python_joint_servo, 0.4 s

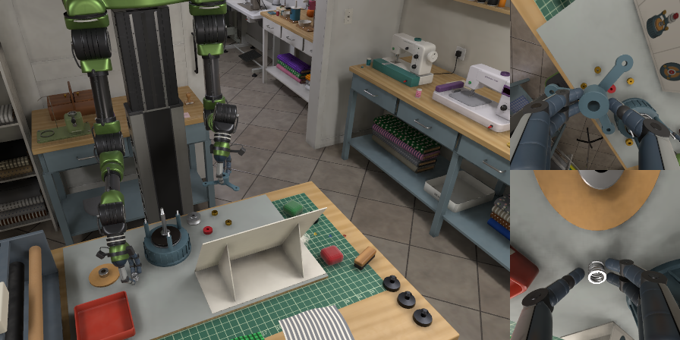R joints 10 11 73 0 -45 -159, 602 -283 870, 7 22 -97, -90 44 4, 29, tips 0 -24 145, 12 23 146, -12 23 146. L joints -12 0 125 14 -89 162, 465 110 1084, -3 2 -100, 82 -58 -3, 34, tips 0 26 145, 12 -25 147, -12 -25 146. Torso joints 780. Base. Camera 1696 -336 1971, -76 35 -55, 42 91 0
right.servo_j([0.180, 0.200, 1.275, 0.000, -0.779, -2.779])
right.gripper.move(0.029)
right.move_thumb(0.000, -0.024, 0.145)
right.move_index(0.012, 0.023, 0.146)
right.move_middle(-0.012, 0.023, 0.146)
left.servo_j([-0.218, -0.006, 2.181, 0.243, -1.550, 2.820])
left.gripper.move(0.034)
left.move_thumb(0.000, 0.026, 0.145)
left.move_index(0.012, -0.025, 0.147)
left.move_middle(-0.012, -0.025, 0.146)
torso.move(0.780)
base.move(0.000, 0.000, 0.000)

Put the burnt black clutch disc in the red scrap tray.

right.servo_j([0.179, 0.183, 1.376, 0.000, -0.863, -2.777])
right.gripper.move(0.045)
right.move_thumb(0.000, -0.031, 0.145)
right.move_index(0.012, 0.032, 0.146)
right.move_middle(-0.012, 0.030, 0.146)
left.servo_j([-0.218, -0.005, 2.182, 0.243, -1.551, 2.821])
left.gripper.move(0.019)
left.move_thumb(0.000, 0.012, 0.141)
left.move_index(0.012, -0.015, 0.144)
left.move_middle(-0.012, -0.013, 0.143)
